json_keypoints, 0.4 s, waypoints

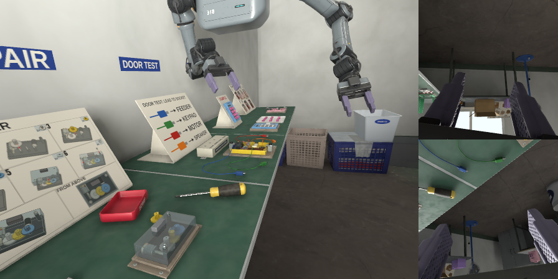R 291 50 291, 35 51 -79, -82 58 0, 94. L 237 504 187, 72 16 -67, -6 98 17, 56. Base. Camera 1126 331 320, -88 -39 -25, -38 92 -7
{"right": {"points": [248.7, -11.1, 385.0, 337.8, 16.8, 290.5, 244.7, 82.5, 290.8]}, "left": {"points": [149.9, 485.1, 267.5, 234.7, 541.2, 193.3, 239.1, 466.4, 180.7]}, "base": [0.0, 0.0, 0.000]}

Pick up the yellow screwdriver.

{"right": {"points": [248.9, -11.7, 384.9, 337.9, 16.1, 290.3, 244.8, 81.9, 290.6]}, "left": {"points": [104.7, 475.6, 279.1, 191.9, 508.1, 194.4, 187.1, 432.2, 194.4]}}
